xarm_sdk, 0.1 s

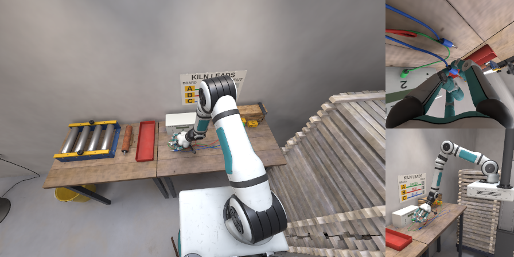R 557 242 74, 22 58 -78, 18 76 62, 43, tips 0 28 100, 14 -2 147, 18 24 146, -18 25 147, -10 0 144. Base. Camera 17 181 974, 59 -6 -81, -10 -100 0
arm.set_servo_cartesian([557.4, 242.0, 74.4, 141.7, 3.4, 163.9])
arm.set_gripper_position(232)
arm.move_thumb(0.0, 28.0, 100.0)
arm.move_index(14.2, -2.1, 147.4)
arm.move_middle(17.7, 24.2, 146.5)
arm.move_ring(-18.1, 24.9, 146.5)
arm.move_little(-10.4, -0.2, 143.6)
base.move(0.0, 0.0, 0.0)

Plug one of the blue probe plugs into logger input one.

arm.set_servo_cartesian([563.9, 247.4, 74.5, 142.2, 4.5, 154.4])
arm.set_gripper_position(231)
arm.move_thumb(0.0, 27.5, 99.1)
arm.move_index(0.4, 0.1, 139.6)
arm.move_middle(17.7, 24.3, 146.4)
arm.move_ring(-18.2, 25.0, 146.5)
arm.move_little(0.7, -0.7, 137.2)
